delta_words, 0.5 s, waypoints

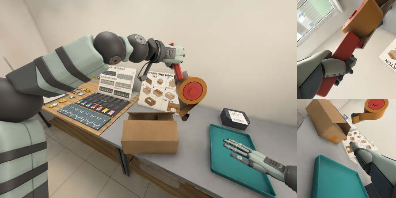R 353 419 200, -21 91 36, -46 -42 78, 24, tips 46 87 63, 22 118 85, 3 129 86, -15 122 82. L 110 72 434, 30 23 92, -95 4 30, 0, tips 43 -52 85, 16 -33 98, 4 -22 68, -6 -19 67. Base. Head 15 31. Camera 495, 0 51 86, 100 0 0

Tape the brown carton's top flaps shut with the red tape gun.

R right 0t500500500i500502497m500500500r500500500 L left 6 up 37 near 5 tipaway 8 tipleft 2 open 1t498490493i501501499m500501494r500500496 B500500500 E499501
